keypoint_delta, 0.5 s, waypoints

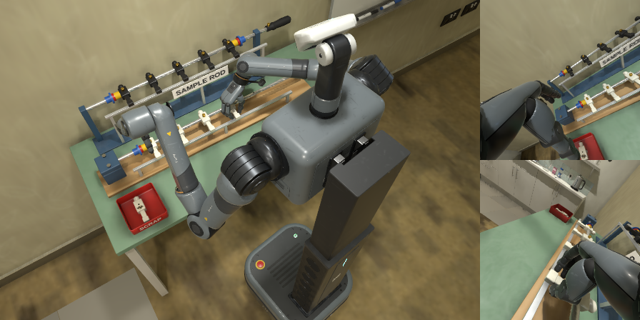R -78 1296 1039, 7 99 -11, -82 -1 -57, 24, tips 17 24 124, 25 66 125, 6 63 125, -14 42 57. L -357 1019 729, 0 100 0, 63 0 -78, 96, tips 17 13 122, 29 -106 123, 6 -107 125, -18 -107 121. Base. Camera 1390, -4 85 53, 100 4 0

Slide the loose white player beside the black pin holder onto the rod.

R505483502503500501494499497t500499500i501504500m500507500r500498508 L500500500500499499500500499 B500500500
